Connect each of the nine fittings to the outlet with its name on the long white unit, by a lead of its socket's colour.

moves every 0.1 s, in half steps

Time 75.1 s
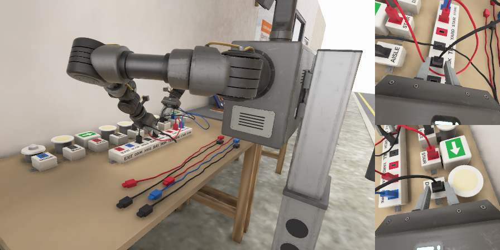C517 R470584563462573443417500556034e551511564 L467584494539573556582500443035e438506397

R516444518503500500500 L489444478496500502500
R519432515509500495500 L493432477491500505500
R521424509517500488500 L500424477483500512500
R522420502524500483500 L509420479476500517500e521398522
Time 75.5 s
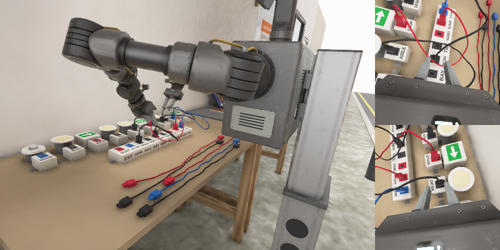C517 R474570565465578449417500556034e554500566 L466570490535579551582500443035e438496394

R522418497528500481500e505396484 L514420483472500519500
R521430496527500483500e499410479 L512430484473500517500
R515446497521500486500 L509446489479500514500
R507468498512500492500 L503466492485500509500
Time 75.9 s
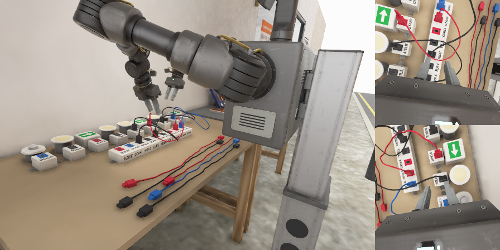C517 R477557564474589462417499556034e555483563 L468557487525589537582500443035e444477400

R503488500
R500498500 L500498500
hold
hold
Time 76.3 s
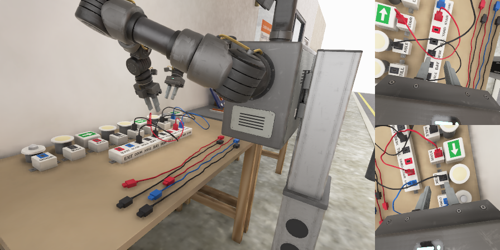C517 R477557564475589463417500556034e555481562 L468557487525590536582500443035e445475401

R501500498501500498500
hold
B497500500
B489500500
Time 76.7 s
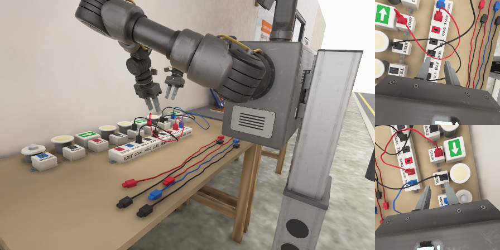C517 R478557564476590463417500556034e555481561 L469557486525590535582500443035e445475401

B482500501
B483500503
L505494497502500501500
hold
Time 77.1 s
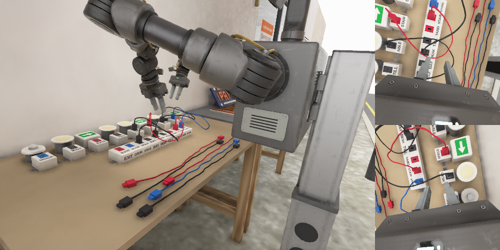C517 R484555560475590463417499556034e559481558 L475556482524590536582501443035e450475398

hold
hold
R503498502
hold
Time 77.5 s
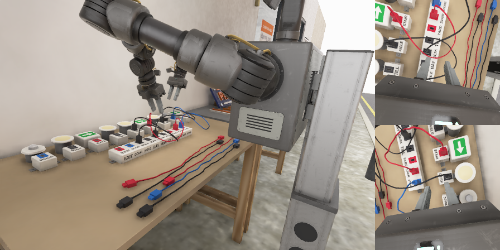C517 R481557561476590463417501556034e559481558 L472557483525590536582500443035e450475398

hold
hold
hold
hold
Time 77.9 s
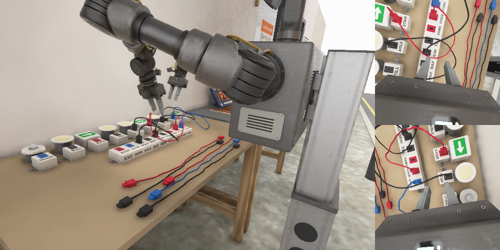C517 R482557561476590463417500556034e559481558 L473557483525590536582500443035e450475398

hold
R520500491505500497500 L502500478495502506500
R539502480515500491500 L496502456490504510500
R563504469522500485500 L492504427482506516500
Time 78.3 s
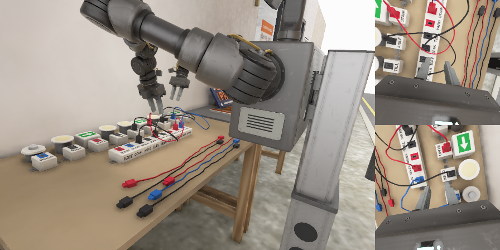C517 R487557559479593469417500556034e561479559 L472557478522592532581501442035e450473397

R581506460529500480500 L490506407475506521500
R593506454533500478500 L489506394472508526500e519450482
R596504454534500476500 L489506392472508526500e521450486
R595504455534500476500 L488506390472508526500e521454486
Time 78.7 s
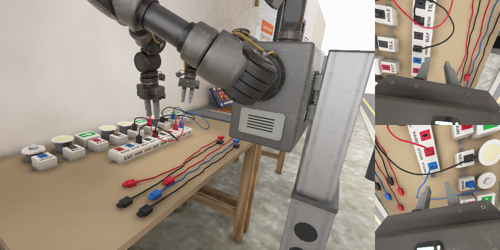C517 R505558550493599490417500556034e569471560 L470558458507599514578504437035e453465393

R593506454534500476500e499456476 L486506392472508526500e519460492
R593508454534500476500e485460470 L485508394472510526500e520466498
R593510454533500475500e471464462 L487510395470510528500
R588516457533502475500 L487516398470508528500
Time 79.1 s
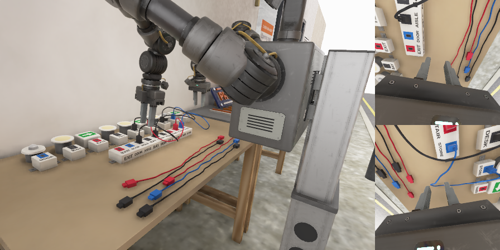C517 R523560541508599513417499556034e567463555 L468560437489599495573505432035e457458392

R582526461533502475500 L488524406472508526500
R577536464534500476500e421500442 L487536413470508525500
R573546466536500475500e403506423 L488546416470508525500
R566554471536500475500e392524414 L488556422472508526500
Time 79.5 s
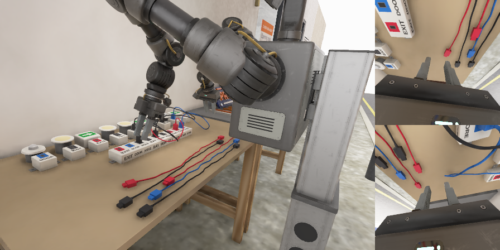C517 R538568534524590536417499556034e553462543 L465567420471593478568504427035e458459400

R562562473533500475500e389556414 L490562428472508526500
R557570474533500478500e387574405 L491570434472510526500
R554574477533500478500e393586394 L492572443473510524500e520594623
R542562482528500481500e417584408 L492562453478508521500e531582612
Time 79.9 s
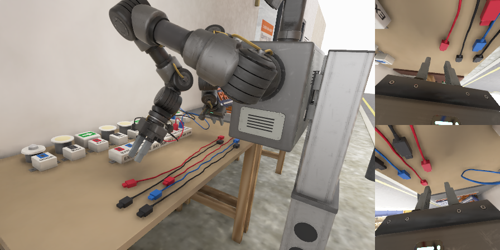C517 R549581529537575555417500556034e531475525 L463581407454581464563501422035e460474421

R530542485518500487500 L495544465485504516500e530566581
R517522491511500493500 L498522480491502508500e518538542
R509510495 Le506518515
hold
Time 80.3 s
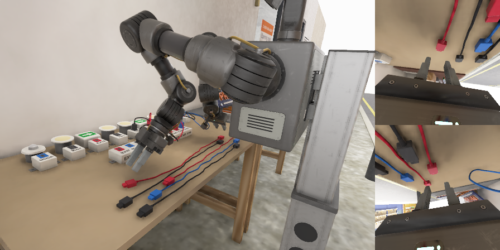C517 R552585527540569560417499556034e524485516 L462585404450577460562500421035e464482431

hold
L500500500
R500508500498502499500 L501510498
R503524500498506499500 L505526497499504502500
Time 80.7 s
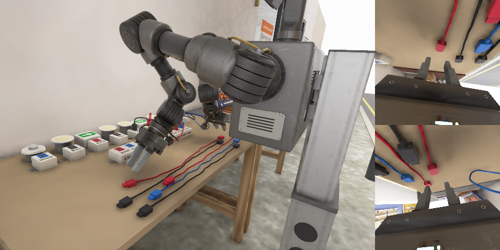C517 R552586527541570559418500557034e524485517 L463587403450577460562500422035e464483431

R504538498 L505540497e493562512
R504548498500506500500 L504548498500506500500e488570506
R501546498 L501546498e485564496
R500540497 L500540497e490552497
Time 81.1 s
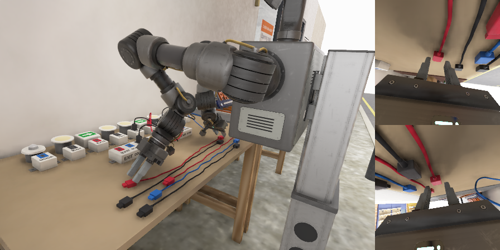C517 R553595527543569558420501560034e523494518 L463595403448577462560500420035e462495433

R500526497 L500528500e494534498
R501514498 Le498518499
R502504501
hold
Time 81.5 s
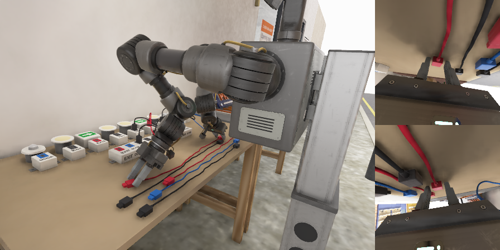C517 R553598527543570558420500560034e522497517 L463598403448577462560500420035e461499432

R500498500500500500466 L501500498500500500466
hold
hold
hold
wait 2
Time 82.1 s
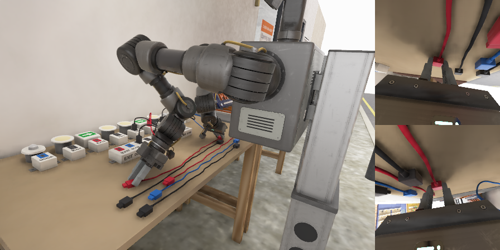C517 R553598527543569558420501560023e522497517 L463598403448577462560500420024e461500433

hold
hold
R497478498 L500478503e508474503
R491456493497500500500 L499454507501500498500e510436500
R472432480489500507500 L491430521509498492500e494392459
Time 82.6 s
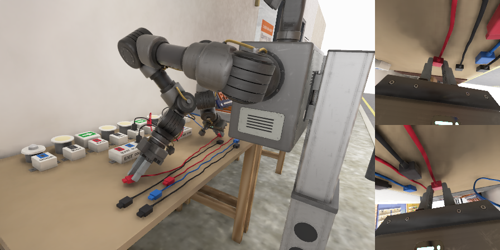C517 R551592526543570557420501559023e522493517 L463593404449577462559500420024e462494433

R453420465480500515500 L481420531518496484500e472366404
R434414455474500520500 L469416539524494476500e456368347
R426416449471500520500 L463418540528494474500e459390324
R423420449468500521500 L461420543528492474500e473414325
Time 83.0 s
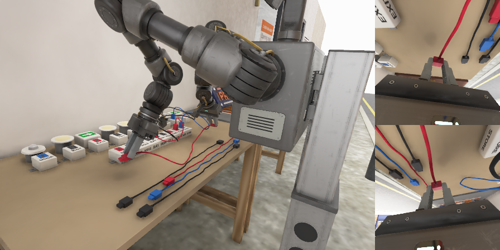C517 R540578519534582545419501559023e531471521 L458578411461588472562503422024e455470408

R422422450467500522500 L463422547528494474500
R417426450466500524500 L462424551530494472500e492464353
R416432446466500524500 L460430553530494472500e493486374
R406442441467500522500 L455442554530492472500e487516398
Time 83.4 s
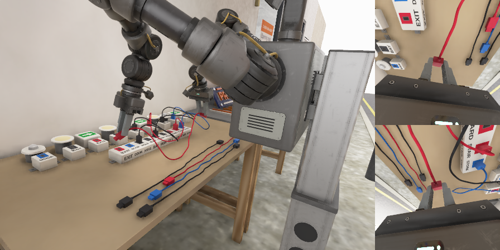C517 R522561507518596523419501559023e542457526 L450562422482598491567506426024e453461379

R400452436467500522500 L451454555530492472500e486528425
R396466435466498524500 L448468559530494472500
R394478434467498525500 L447476563530494472500
R393490432467500525500e485526509 L448486566530494472500
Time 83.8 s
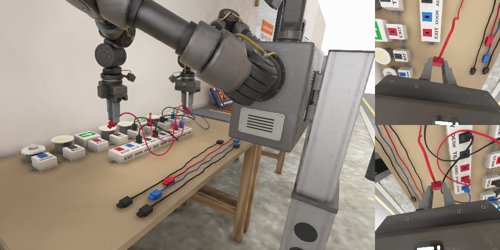C517 R504555496505600504418502558023e544457529 L441556432499600508571507430024e451467368

R392496430467500525500e478534503 L446492567530494472500
R389500427467500525500e473542502 L446498564530492472500
R388502426467500522500e469550501 L445498563528492474500
R389502427467500522500e464554497 L446496564528492474500
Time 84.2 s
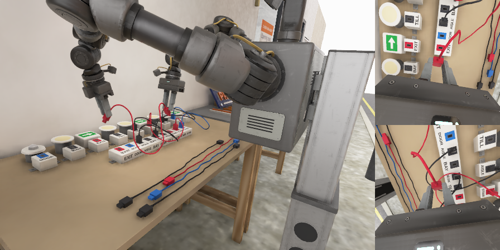C517 R480554480488597479418502558023e539464528 L429555446518594530576506436024e447474370

R392502430469500523500e464556494 L446496564528494474500
R392500430467500525500e463560491 L446496567528494474500
R392500430469500523500e462562483 L446496564528494474500
R391498428469500523500e464568481 L446494564528492474500
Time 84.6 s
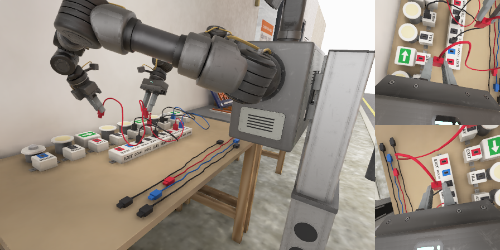C517 R459553467473588460418501557023e532475526 L418554459533582547580503439024e444483379

R392502427469500523500e462574474 L445498563528492474500
R401522434470500522500e461582472 L448518559526492477500
R418550442474500520500 L455546551523494480500
R449584464483500512500 L471580533516496487500
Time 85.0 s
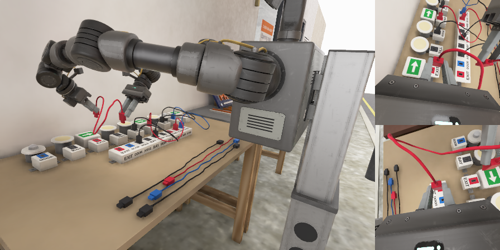C517 R442557456464575445417501556023e524490520 L410557469542568560582501443024e444497394

R477604481492500507500 L486600514
R495596493 L496592502
R502574494 L500570500
R504538498 L503538500
